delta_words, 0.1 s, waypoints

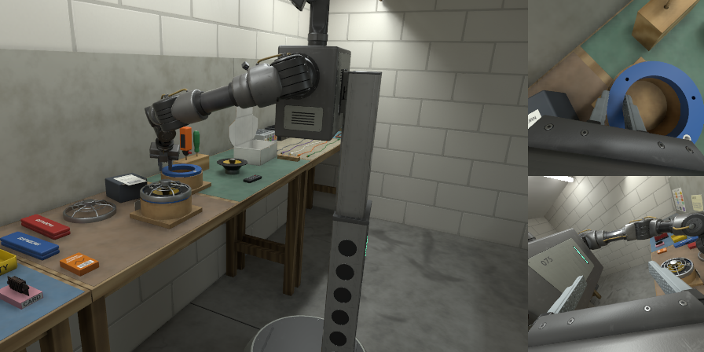R -52 103 1551, -14 7 -99, -94 31 16, 110. L -395 439 1532, -14 86 49, 99 9 11, 26. Base. Camera 531, 1 29 96, 100 -3 0

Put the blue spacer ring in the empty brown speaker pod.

R left 2 up 15 away 1 L down 1 tipaway 0 open 24 B500500500
